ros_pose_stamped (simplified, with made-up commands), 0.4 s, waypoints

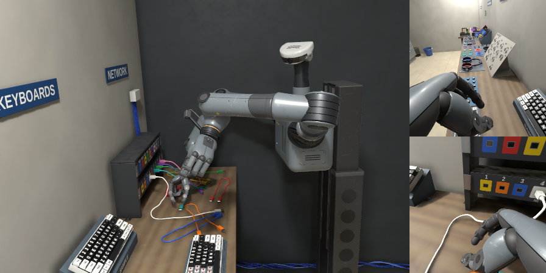R 562 1 40, 4 54 -84, 99 -15 -5, 9, tips 25 28 124, 25 64 125, 6 44 75, -13 40 67. L 506 381 291, 54 6 -84, 10 -100 0, 9, tips 25 -28 124, 25 -64 125, 6 -43 75, -13 -40 67. Base. Camera 450 1425 674, -1 -97 -25, -100 2 -5
right_pose: {position: {x: 0.5616, y: 0.0010, z: 0.0402}, orientation: {x: -0.734, y: -0.618, z: -0.195, w: 0.202}}
right_gripper: {position: 0.0090}
right_thumb: {thumb_x: 0.0250, thumb_y: 0.0284, thumb_z: 0.1236}
right_index: {index_x: 0.0250, index_y: 0.0639, index_z: 0.1245}
right_middle: {middle_x: 0.0056, middle_y: 0.0439, middle_z: 0.0749}
right_ring: {ring_x: -0.0131, ring_y: 0.0404, ring_z: 0.0670}
left_pose: {position: {x: 0.5065, y: 0.3806, z: 0.2911}, orientation: {x: -0.957, y: -0.046, z: -0.285, w: 0.015}}
left_gripper: {position: 0.0090}
left_thumb: {thumb_x: 0.0252, thumb_y: -0.0284, thumb_z: 0.1244}
left_index: {index_x: 0.0251, index_y: -0.0643, index_z: 0.1246}
left_middle: {middle_x: 0.0056, middle_y: -0.0435, middle_z: 0.0746}
left_ring: {ring_x: -0.0131, ring_y: -0.0403, ring_z: 0.0668}
base: {forward: 0.0000, left: 0.0000, turn_left: 0.000}

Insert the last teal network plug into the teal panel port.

right_pose: {position: {x: 0.5536, y: 0.0066, z: 0.0139}, orientation: {x: -0.731, y: -0.622, z: -0.195, w: 0.203}}
right_gripper: {position: 0.0092}
right_thumb: {thumb_x: 0.0249, thumb_y: 0.0283, thumb_z: 0.1236}
right_index: {index_x: 0.0253, index_y: 0.0638, index_z: 0.1246}
right_middle: {middle_x: 0.0056, middle_y: 0.0442, middle_z: 0.0751}
right_ring: {ring_x: -0.0130, ring_y: 0.0406, ring_z: 0.0670}
left_pose: {position: {x: 0.5066, y: 0.3805, z: 0.2911}, orientation: {x: -0.957, y: -0.046, z: -0.285, w: 0.015}}
left_gripper: {position: 0.0086}
left_thumb: {thumb_x: 0.0254, thumb_y: -0.0286, thumb_z: 0.1247}
left_index: {index_x: 0.0251, index_y: -0.0651, index_z: 0.1241}
left_middle: {middle_x: 0.0056, middle_y: -0.0434, middle_z: 0.0746}
left_ring: {ring_x: -0.0130, ring_y: -0.0404, ring_z: 0.0667}
